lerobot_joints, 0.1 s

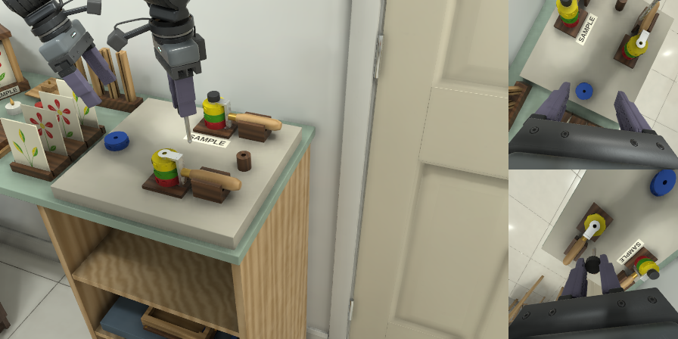R joints 76 27 -108 104 -70 -17 -153, 380 -117 1055, -2 -1 -100, 66 75 -2, 24. L joints 61 42 -98 105 -42 -19 -114, 406 85 1036, 12 -40 -91, -96 -29 0, 76. Torso joints 689. Base. Camera -272 -550 1514, 71 34 -62, 39 -92 -5
{"right_j1.pos": 75.6, "right_j2.pos": 27.4, "right_j3.pos": -107.9, "right_j4.pos": 103.9, "right_j5.pos": -69.9, "right_j6.pos": -17.2, "right_j7.pos": -152.9, "right_grip.pos": 26, "left_j1.pos": 61.5, "left_j2.pos": 42.1, "left_j3.pos": -98.3, "left_j4.pos": 105.4, "left_j5.pos": -42.4, "left_j6.pos": -19.2, "left_j7.pos": -114.1, "left_grip.pos": 81, "t1.pos": 688.8, "forward.pos": 0.0, "left.pos": 0.0, "turn_left.pos": 0.0}

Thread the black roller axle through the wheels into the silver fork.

{"right_j1.pos": 77.7, "right_j2.pos": 22.3, "right_j3.pos": -111.5, "right_j4.pos": 105.4, "right_j5.pos": -68.5, "right_j6.pos": -16.4, "right_j7.pos": -153.6, "right_grip.pos": 0, "left_j1.pos": 61.4, "left_j2.pos": 42.1, "left_j3.pos": -98.3, "left_j4.pos": 105.4, "left_j5.pos": -42.3, "left_j6.pos": -19.2, "left_j7.pos": -114.1, "left_grip.pos": 81, "t1.pos": 689.0, "forward.pos": 0.0, "left.pos": 0.0, "turn_left.pos": 0.0}
